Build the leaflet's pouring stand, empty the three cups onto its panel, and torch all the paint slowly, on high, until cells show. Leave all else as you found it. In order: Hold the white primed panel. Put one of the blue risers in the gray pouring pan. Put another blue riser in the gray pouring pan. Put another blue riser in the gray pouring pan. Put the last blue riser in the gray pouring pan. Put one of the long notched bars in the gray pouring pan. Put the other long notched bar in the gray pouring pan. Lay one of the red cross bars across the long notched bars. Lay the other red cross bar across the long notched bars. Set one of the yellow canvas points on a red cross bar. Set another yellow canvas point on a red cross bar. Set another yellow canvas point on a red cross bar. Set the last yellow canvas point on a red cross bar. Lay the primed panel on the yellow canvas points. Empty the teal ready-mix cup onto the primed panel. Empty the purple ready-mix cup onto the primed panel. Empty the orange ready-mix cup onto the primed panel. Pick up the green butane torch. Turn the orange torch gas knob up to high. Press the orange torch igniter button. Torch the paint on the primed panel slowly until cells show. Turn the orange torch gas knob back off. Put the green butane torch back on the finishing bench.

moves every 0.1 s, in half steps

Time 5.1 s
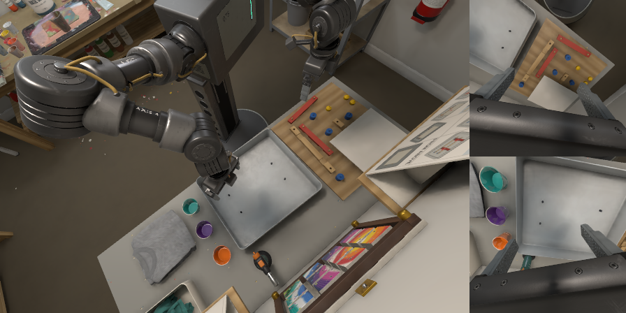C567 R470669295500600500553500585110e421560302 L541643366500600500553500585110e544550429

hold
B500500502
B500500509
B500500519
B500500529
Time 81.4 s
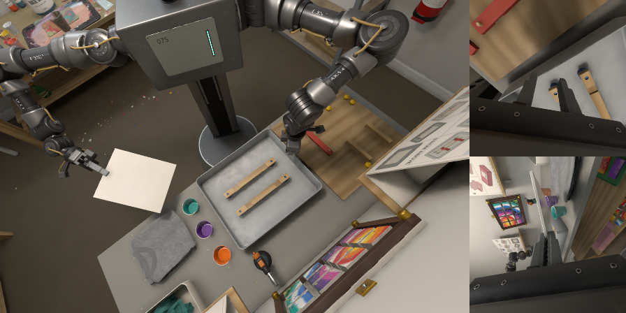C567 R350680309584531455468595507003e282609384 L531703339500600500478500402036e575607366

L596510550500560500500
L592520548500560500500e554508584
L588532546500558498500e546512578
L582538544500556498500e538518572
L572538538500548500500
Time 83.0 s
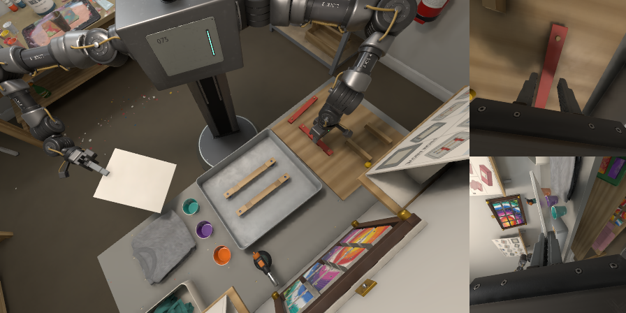C567 R350680309584531455468595507003e282609384 L561719355500600500420500439036e592617395

L500536500
L500526502
L500514502
L500506500
hold
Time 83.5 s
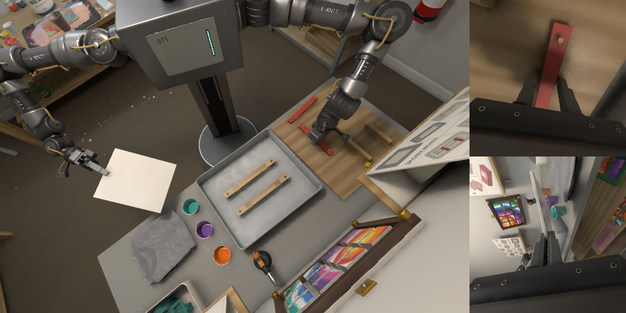C567 R350680309584531455468595507003e282609384 L561726355500600500420500439036e591621394

hold
L500498500500500500464
hold
hold
hold
hold
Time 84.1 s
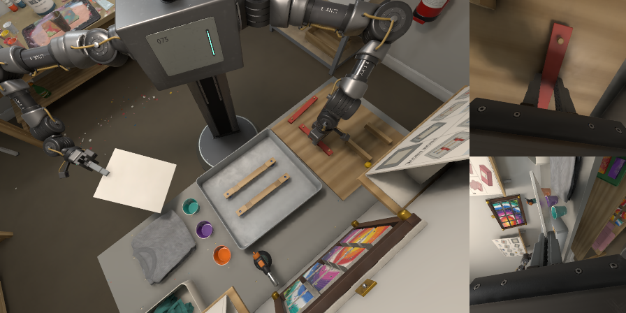C567 R350680309584531455468595507003e282609384 L561726355500600500420500439023e591621394

hold
L500498502
L500484502
L500464500
L500432500
L496408500
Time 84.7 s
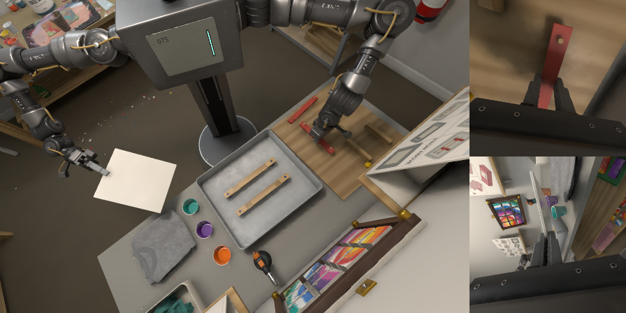C567 R350680309584531455468595507003e282609384 L561718355500600500420500439023e592617396

L476408488e496450492
L452426472e484458460
L426458454e468468422
L410486444502502500500
L402498438
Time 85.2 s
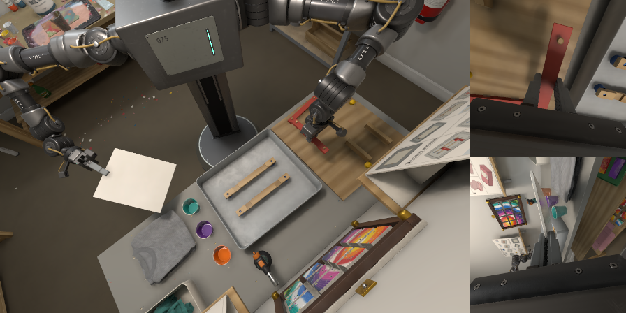C567 R350680309584531455468595507003e282608384 L548703346501600500420501440023e587607384

L402502440
L402500442
L402500442e426496410
L402500440
L402500440
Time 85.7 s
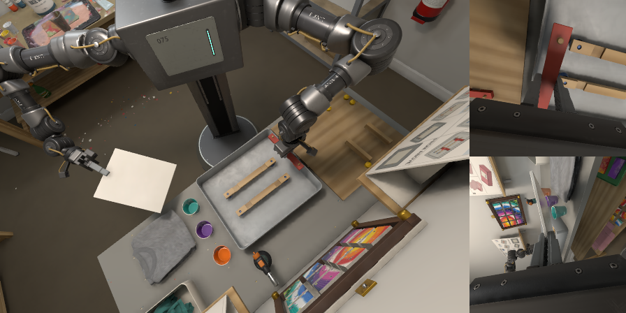C567 R350680309584531455468595507003e282609384 L522703331500600501420501440023e568608359

L402508440
L406518444498502502500
L408530446
L414538448
L426538454500500500500
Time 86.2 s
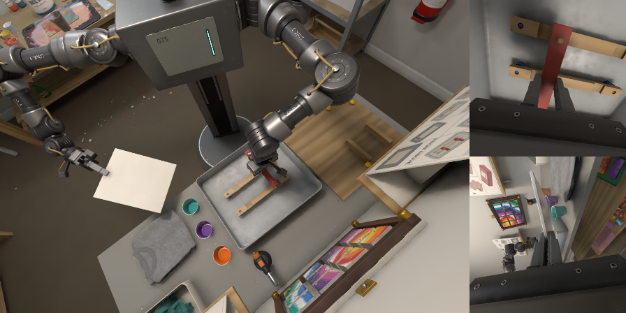C567 R350680309584531455468595507003e282609384 L497709316500600500419500441023e545614342

L440530462e430520468
L458522474
L476512486
L490506494
hold
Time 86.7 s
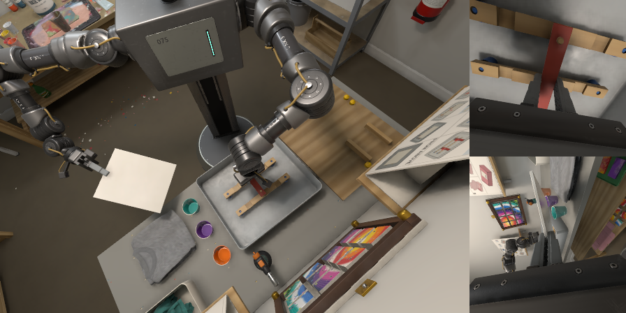C567 R350680309584531455468595507003e282609384 L487714309500600500420500441023e533618337

hold
hold
L494498486
L488500468
L478502450
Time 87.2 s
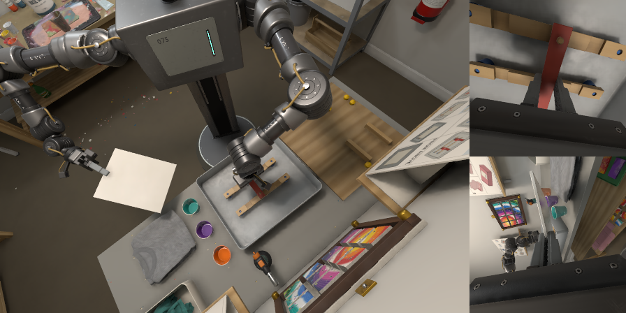C567 R350680309584531455468595507003e282609384 L486714307500600500419500441023e531618337

L472502442
L472502436
L474502442
L482508460
L490516476
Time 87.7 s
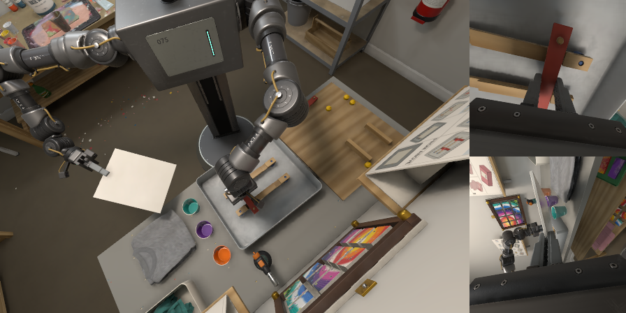C567 R350680309584531455468595507003e282609384 L479715292500600501419500441023e516620333

L498524490
L500526498
L500524500
L500518500
L500510502
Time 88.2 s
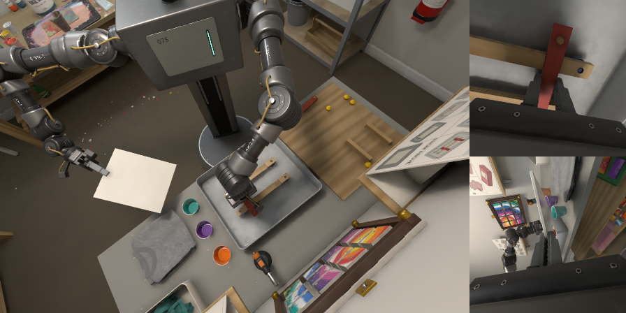C567 R350680309584531455468595507003e282609384 L479722290500600500419500441023e513624333

hold
L502502500
hold
hold
L500502500500500500513
hold
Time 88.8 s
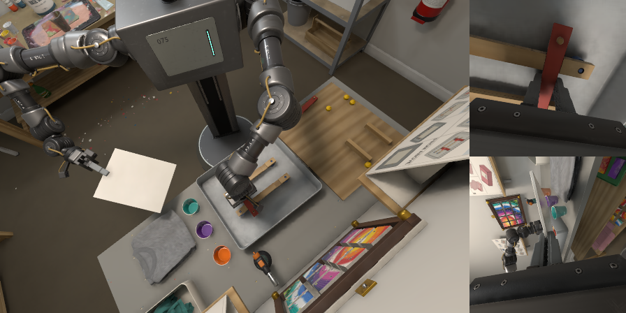C567 R350680309584531455468595507003e282609384 L479722290500600500419500441027e513625333

hold
hold
L500496502
L502482502
L504466504500502500500
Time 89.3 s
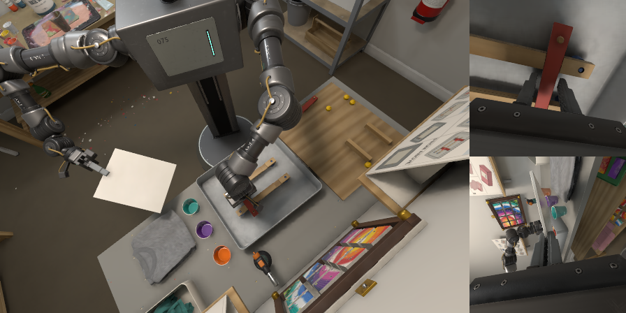C567 R350680309584531455468595507003e282609384 L479721291500600500419500441036e513624333

L516448522500508500500
L532442544500514500500
L550452568500522500500e592452518
L562470586502528500500e598460526
L568482592502530500500e600472532
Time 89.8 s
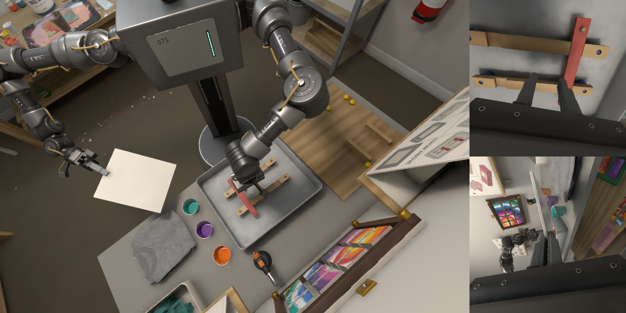C567 R350680309584531455468595507003e282609384 L488709303500600500412500453036e531613337

Re500498498 L568486592502528500500e596476538
L566486592502528500500
L566486594502530500500
L566482592500530500500
L570486590500530500500
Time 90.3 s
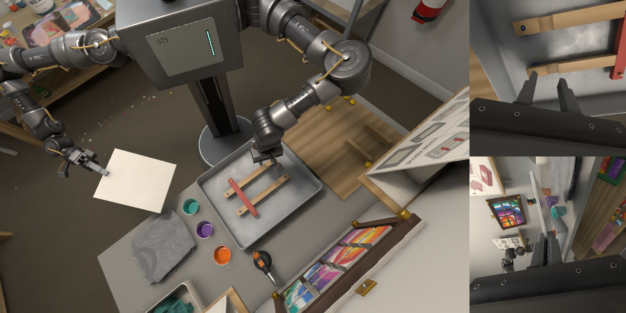C567 R350680309584531455468595507003e282609384 L505705327500600500402500478036e555608348

L576488584502530500500
L582492576502528500500
L588496570502528500500e578490578
L594500564500530500500
L594504560500530500500
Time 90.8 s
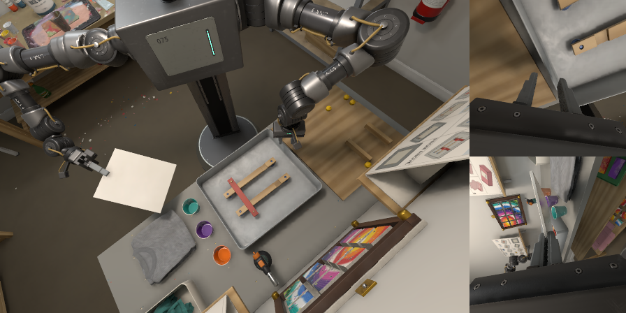C567 R350680309584531455468595507003e282609384 L527703347500600500400500505036e576605368

L596510562502528500500
L592514562502528500500
L590518564500530500500
L590520566500530498500e546516614
L588522570500530498500e538516618
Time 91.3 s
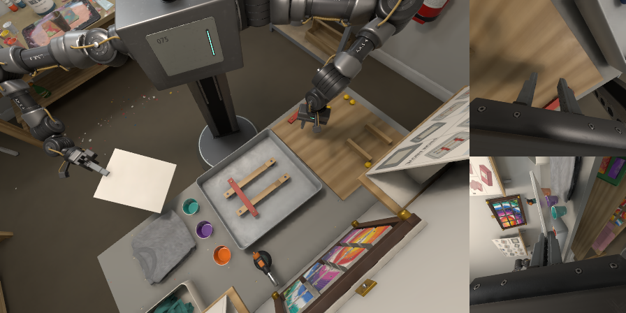C567 R350680309584531455468595507003e282609384 L551707364500600500405500531036e593610398

L574520576500530500500e530526622
L562520588500532500500e524530630
L540518600500532500500e510528628
L520516608500530498500
L506514608500530500500
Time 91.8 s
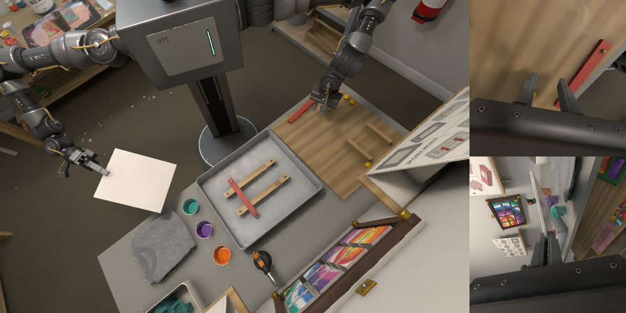C567 R350680309584531455468595507003e282609384 L565712388500600500417500556036e597616431

L502512604500528500500
L500510594500524500500
L500508578500520500500e478500586
L500506552500514500500
L500504532502508500500
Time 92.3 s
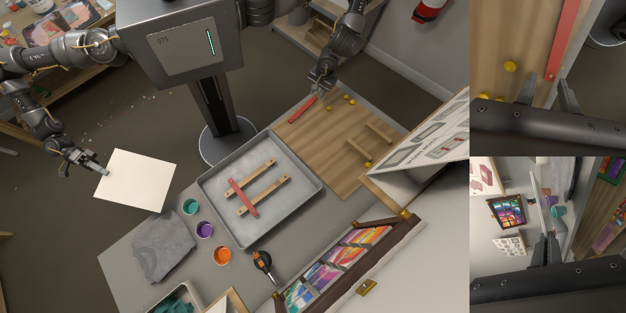C567 R350680309584531455468595507003e282609384 L565714409500600500430500571036e592618457

L500502512
hold
L500500500500500500500
hold
L502502500
L502514500
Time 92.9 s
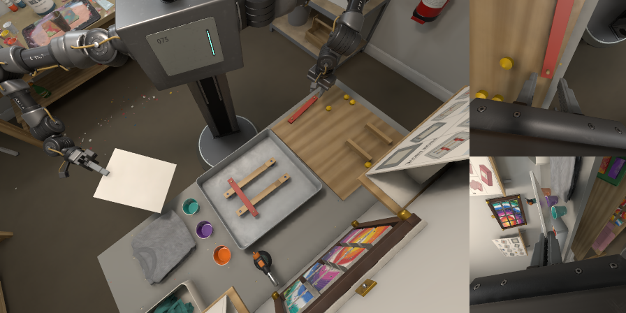C567 R350680309584531455468595507003e282609384 L565715411500600500431500573036e592618459

L502530502
L500540500
L502542500
L500536500e508498470
L500528502e506496476
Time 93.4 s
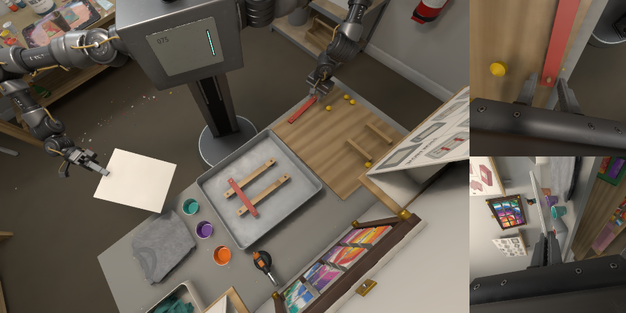C567 R350680309584531455468595507003e282609384 L565723412500600500431500572036e593618453

hold
L500504500500502500464
hold
hold
hold
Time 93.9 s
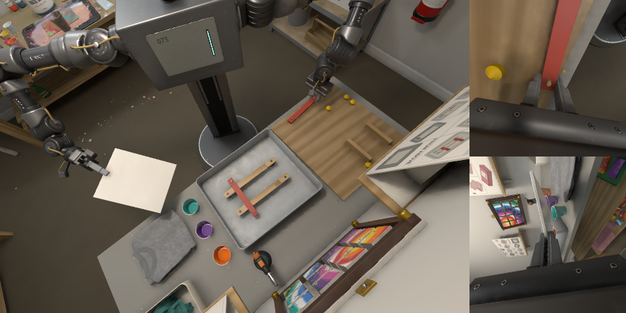C567 R350680309584531455468595507003e282609384 L565726412500600501432500573023e594618451

L500496500
L500482500
L498466496498498500500
L498448478500490500500
L502438454500482500500
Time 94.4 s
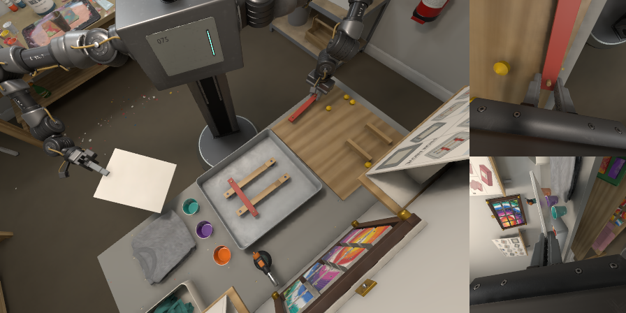C567 R350680309584531455468595507003e282609384 L565719410500600500430500571023e593617454

L504446424500472500500
L504462400502464500500
L506474388502460500500
L504474386500458500500
L492470394500458500500
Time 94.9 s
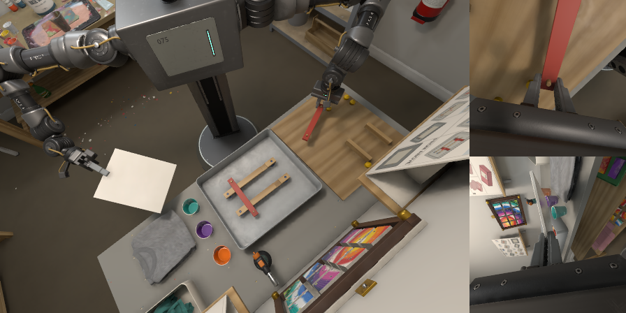C567 R350680309584532455468595507003e282609384 L566709385500600500411499546023e597618432

Re502500500 L474466400500458498500e498488390
L448472412500458498500e492476382
Re500502498 L428480418498458500500e480468374
Re500498500 L416490426500460500500e470470372
L414496432500460500500e460480374
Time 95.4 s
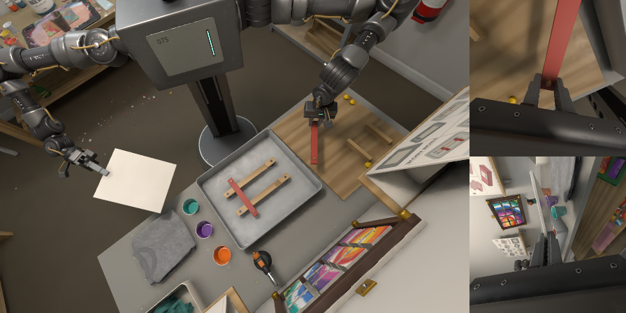C567 R350680309584531455468595507003e282609384 L552703362500600500400500510023e593613400

L410498432500458500500e450476374
L410500432498458502500e440478382
L410500432498458502500e432488390
L410502434500458500500e430500398
L412506436500458500500e426504406
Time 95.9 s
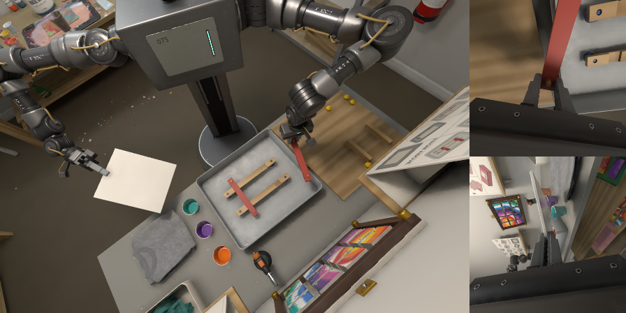C567 R350680309584532455468595507003e282609384 L531703346500600500403500476023e577609369

L416516438498456500500
L440536454498460500500
L464552474500466502500
L486546490498476502500
L498530498498486500500
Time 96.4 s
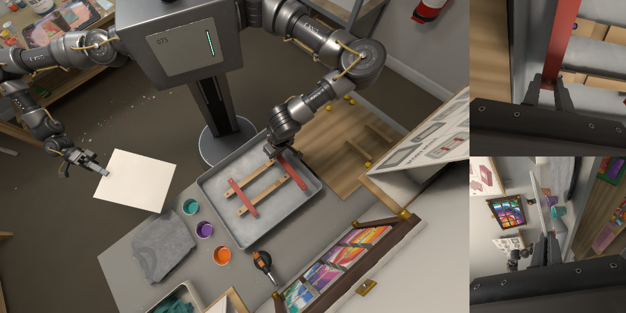C567 R350680309584531455468595507003e282609384 L515711334500600501417500444023e565616356

L502514502
L500506502500498500500
hold
hold
L486500498
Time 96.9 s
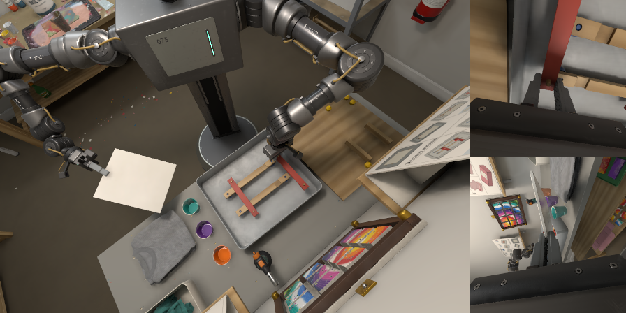C567 R350680309584531455468595507003e282609384 L515714334500600500419500441023e565618356

L468500496
L448500494
L434500494
L430502494
L438504494
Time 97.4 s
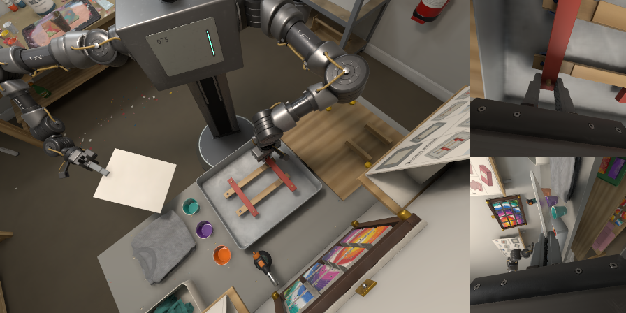C567 R350680309584531455468595507003e282609384 L503715333500600500419500441023e554620348

L456510496
L476516498e474508486
L490522500
L498524500
L500524500
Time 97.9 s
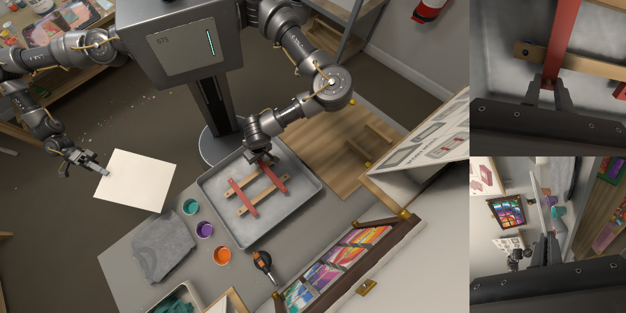C567 R350680309584531455468595507003e282609384 L495719332500600500419500441023e548623344

L500520500
hold
hold
hold
L502500500500500500513
hold
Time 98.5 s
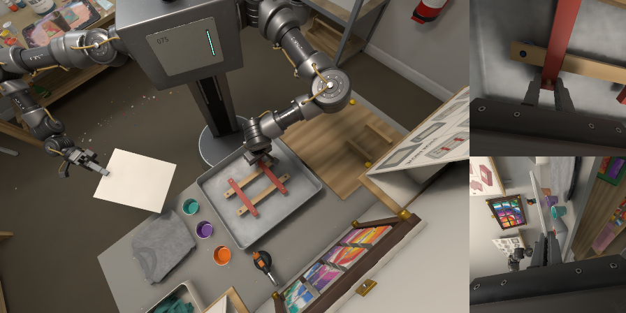C567 R350680309584531455468595507003e282609384 L495722332500600500419500441023e548625344

hold
L500500502
L500490502
L500474500
L514452498498502500500
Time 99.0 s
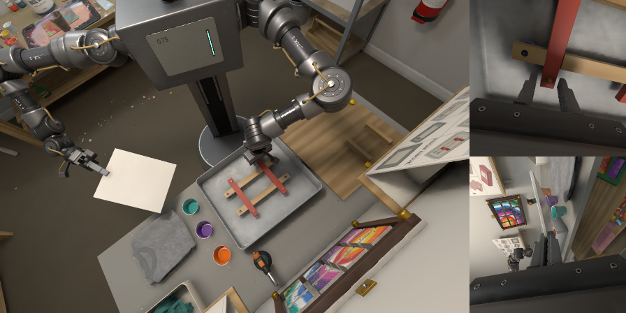C567 R350680309584531455468595507003e282609384 L495720332500600500419500441036e548623344

L540434498496506498500
L572432500494512496500
L594446500492516494500
L610462498490518494500e580458562
L614476498490520494500
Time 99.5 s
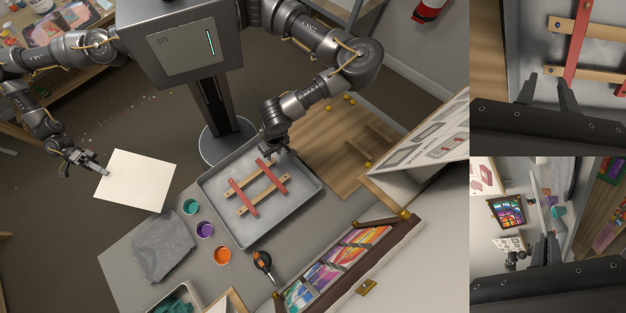C567 R350680309584531455468595507003e282609384 L514705331503600493413499450036e563611354

L618484498488520494500
L618492498488520494500
L618500496488518494500
L618504496488518494500
L616508498488520496500e558508596
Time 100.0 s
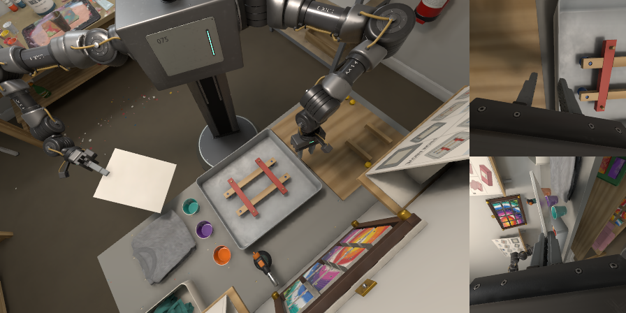C567 R350680309584531455468595507003e282609384 L545703330506598482406500466036e583610378

L614512498488520496500e548508592
L614516496488520496500
L614520496486520498500
L614522496486520498500
L614526498486518498500
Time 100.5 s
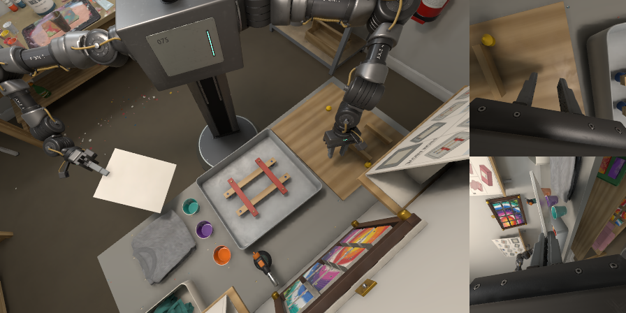C567 R350680309584531455468595507003e282609384 L575708330504596471401499484036e594614401

L612524498486518498500
L610522498486520498500e510510536
L602520496488520498500
L588518496490516498500
L566514498492510498500
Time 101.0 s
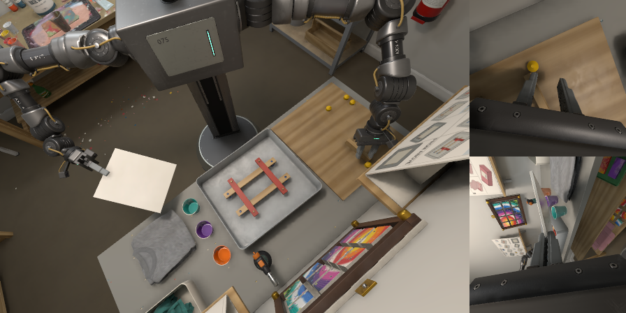C567 R350680309584531455468595507003e282609384 L602714329499592460400499500036e596618410

L542508500494506498500
L522504500496504498500
hold
hold
hold
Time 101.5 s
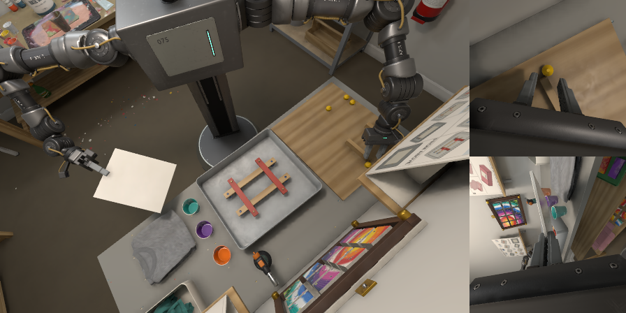C567 R350680309584531455468595507003e282609384 L608715329499591458400500503036e596619410

hold
L502512492
L502526484
L500538480
L500540482
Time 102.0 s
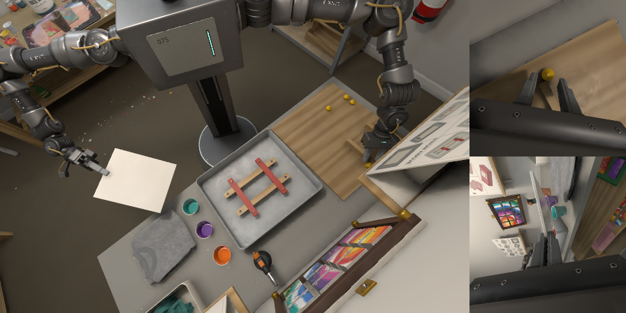C567 R350680309584531455468595507003e282609384 L609718327499591458400500503036e595621406

L498534484
L498524488
L500512494
hold
L500500500
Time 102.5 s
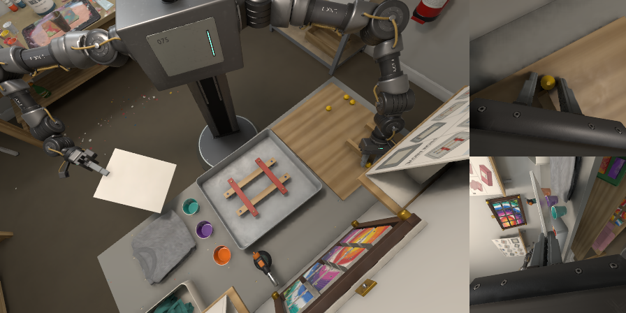C567 R350680309584531455468595507003e282609384 L609725324499591458400500503036e593625402

L500500500500500500464
hold
hold
hold
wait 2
L500498500
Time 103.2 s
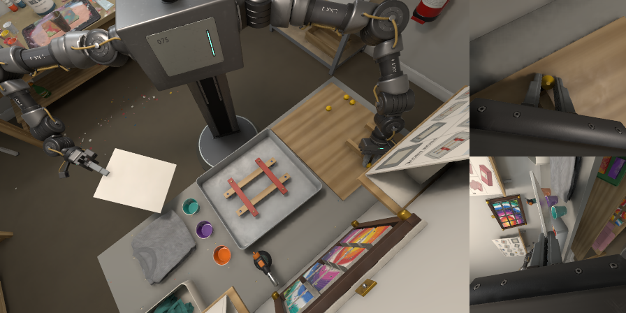C567 R350680309584531455468595507003e282609384 L609725324499591458400500503022e593625401

L500484502
L500466502
L498448502
L492438500500498502500
L466444494500492502500
